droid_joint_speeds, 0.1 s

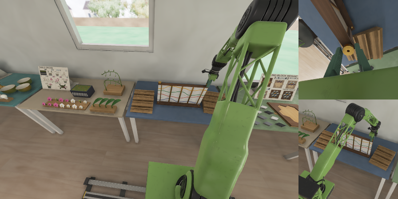R joints 18 40 94 0 46 86, 860 -264 1014, 0 0 -100, 97 -24 0, 36. Torso joints 663. Base. Camera 21 204 1588, 71 8 -70, 11 -99 0

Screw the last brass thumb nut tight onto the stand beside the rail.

[0.00, 0.00, 0.00, 0.00, 0.00, -1.55, 0.66, 0.000, 0.000, 0.000, 0.00]
